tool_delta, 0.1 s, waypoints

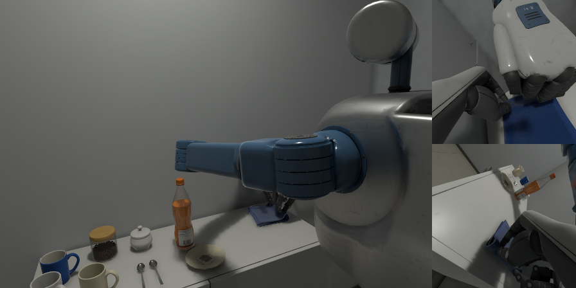R 284 585 1199, -13 94 30, -92 0 -40, 0, tips 22 56 175, 23 78 177, 9 64 89, -15 61 80, -31 59 72. L 260 585 1295, 3 100 -6, -91 0 -41, 0, tips 22 -57 175, 23 -80 177, 9 -64 89, -14 -61 80, -31 -59 72. Camera 636, -1 21 98, 100 5 0

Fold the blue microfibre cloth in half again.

R501490502501500500500t504534485i506468484m500500500r500500500l501499501 L500492502500500500500t504465484i506534484m500500501r500500499l501500500
